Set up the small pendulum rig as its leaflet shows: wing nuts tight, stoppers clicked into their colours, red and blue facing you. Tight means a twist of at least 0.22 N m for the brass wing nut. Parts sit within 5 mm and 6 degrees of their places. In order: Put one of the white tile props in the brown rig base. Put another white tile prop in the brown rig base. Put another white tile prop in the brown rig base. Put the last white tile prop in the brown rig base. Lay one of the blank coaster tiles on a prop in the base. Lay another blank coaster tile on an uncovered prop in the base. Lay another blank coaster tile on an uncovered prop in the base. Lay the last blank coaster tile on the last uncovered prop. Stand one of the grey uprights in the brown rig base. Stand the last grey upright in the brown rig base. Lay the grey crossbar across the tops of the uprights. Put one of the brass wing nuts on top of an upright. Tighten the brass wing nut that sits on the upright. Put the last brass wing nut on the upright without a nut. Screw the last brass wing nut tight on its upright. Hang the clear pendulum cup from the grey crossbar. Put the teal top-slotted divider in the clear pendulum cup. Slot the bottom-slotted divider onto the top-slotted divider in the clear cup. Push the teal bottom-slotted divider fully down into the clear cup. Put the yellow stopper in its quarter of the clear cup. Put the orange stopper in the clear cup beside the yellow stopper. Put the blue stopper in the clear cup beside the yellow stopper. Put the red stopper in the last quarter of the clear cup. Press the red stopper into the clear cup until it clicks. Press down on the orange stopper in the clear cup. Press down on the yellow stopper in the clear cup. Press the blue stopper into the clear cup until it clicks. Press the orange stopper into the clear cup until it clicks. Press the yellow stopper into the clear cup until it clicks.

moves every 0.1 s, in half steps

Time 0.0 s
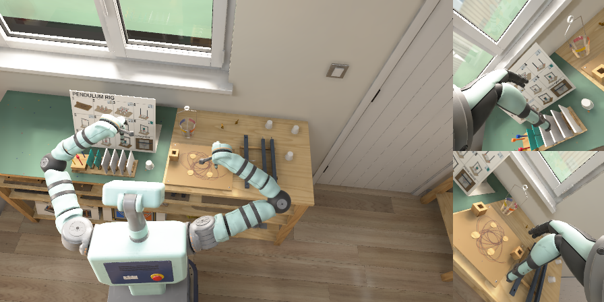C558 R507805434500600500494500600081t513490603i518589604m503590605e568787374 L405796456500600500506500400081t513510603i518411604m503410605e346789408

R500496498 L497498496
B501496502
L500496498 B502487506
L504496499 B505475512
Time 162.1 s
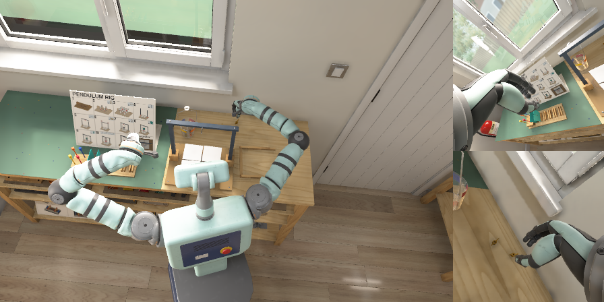C558 R533833519496600499468499595029t513518604i520561605m506560605e594782443 L429770420495598517527517405015t512475604i520447605m505447605e375764368

R519586550504482499500e476546528
R515584550504480497500
R511586549501478496500
R505588550501476496500
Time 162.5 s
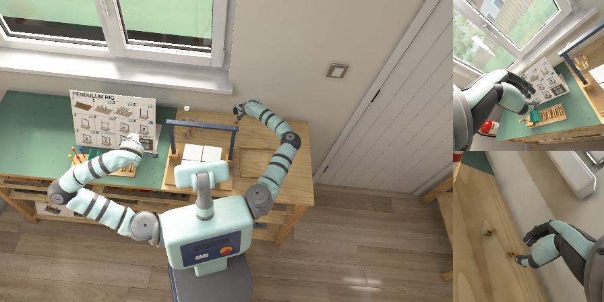C558 R537852530498600499454500589029t513518604i520561605m506560605e588794449 L429770420495598517527517405015t512475604i520447605m505447605e375764367

R502566540503480495500
R498530516
hold
hold
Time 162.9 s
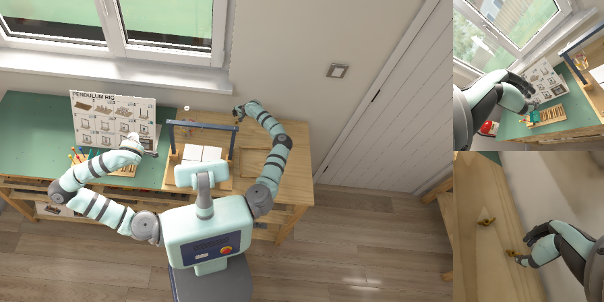C558 R538862536500600500446500584029t513518604i520561605m506560605e582802452 L429770420495598517527517405015t512475604i520447605m505447605e375764367

hold
hold
hold
R500496498
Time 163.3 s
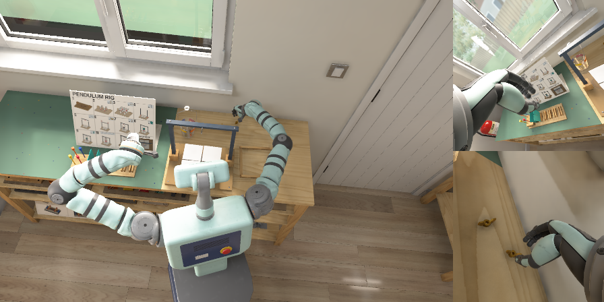C558 R538862536500600501446500584029t513518604i520561605m506560605e582802452 L429770420495598517527517405015t512475604i520447605m505447605e375764367

hold
R497494496
hold
hold
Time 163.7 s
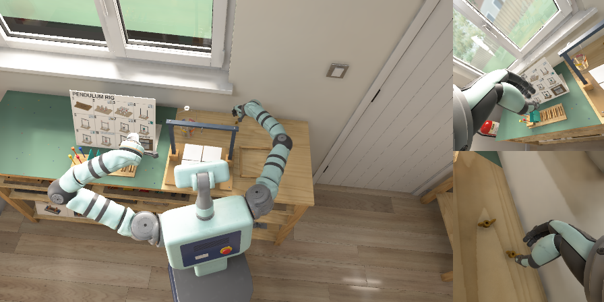C558 R537861536500600501446500584029t513518604i520561605m506560605e582802452 L429770420495598517527517405015t512475604i520447605m505447605e375764367

hold
R499512496
R499526494
R499528494498498502500
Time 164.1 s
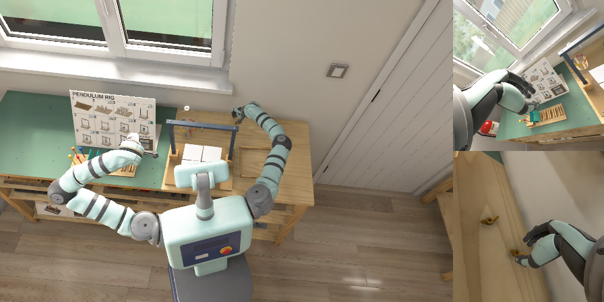C558 R537866536500600500446500584029t513518604i520561605m506560605e582803452 L429770420495598517527517405015t512475604i520447605m505447605e375764367

R499524496
R501524496500500500500
R499522496
R499512496
